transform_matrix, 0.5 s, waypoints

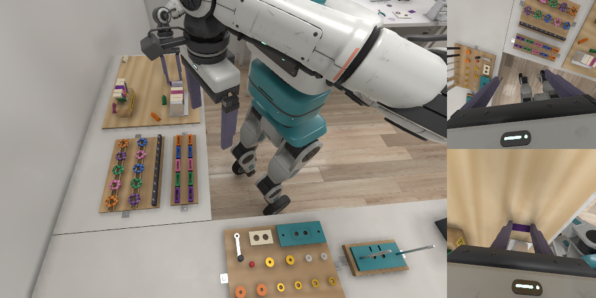R 319 -426 875, 11 37 -92, -95 31 0, 49. L 422 123 1168, 0 0 -100, 0 -100 0, 128. Base. Camera 572 408 1532, -31 -47 -83, -85 52 2
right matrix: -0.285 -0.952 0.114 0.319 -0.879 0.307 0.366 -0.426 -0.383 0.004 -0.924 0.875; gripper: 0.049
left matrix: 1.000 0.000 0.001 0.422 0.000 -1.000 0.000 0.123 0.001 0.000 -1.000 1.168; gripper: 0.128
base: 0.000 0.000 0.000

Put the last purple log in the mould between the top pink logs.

right matrix: -0.333 -0.941 0.055 0.323 -0.926 0.337 0.170 -0.411 -0.179 0.005 -0.984 0.942; gripper: 0.043
